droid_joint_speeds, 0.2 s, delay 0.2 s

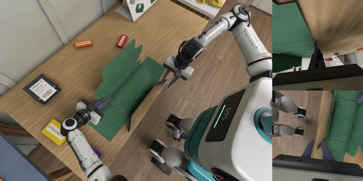R joints 98 43 -93 122 96 -83 -12, 370 -118 104, 3 10 -99, 100 2 3, 34. L joints 60 35 -62 52 124 -74 91, 583 138 23, 2 -85 -53, 100 2 0, 2. Torso joints 285. Base. Camera 354 276 743, 17 -36 -92, -79 -60 9

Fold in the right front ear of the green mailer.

[-0.02, 0.13, 0.01, 0.08, 0.02, 0.01, -0.05, 0.73, 0.00, 0.00, 0.00, 0.01, 0.00, 0.01, 0.01, 1.00, 0.000, 0.000, 0.000, 0.00]
